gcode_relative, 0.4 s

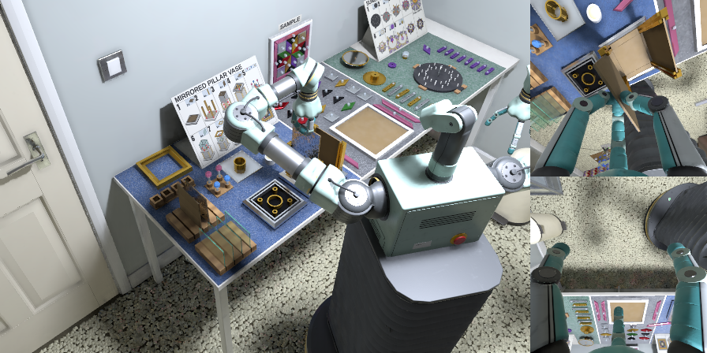R 304 -452 254, 0 0 -100, 0 100 0, 142, tips 0 -82 147, 71 41 147, -71 41 147. L 456 218 257, 4 -3 -100, 56 -82 5, 0, tips 0 11 146, 6 -4 145, -5 -4 146. Base. Camera -705 610 1329, 67 -15 -73, -21 -98 1

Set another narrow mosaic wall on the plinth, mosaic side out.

T2 G91 G1 X-0.2 Y0.2 Z-66.0 A0.0 B0.0 C0.0 S5.0
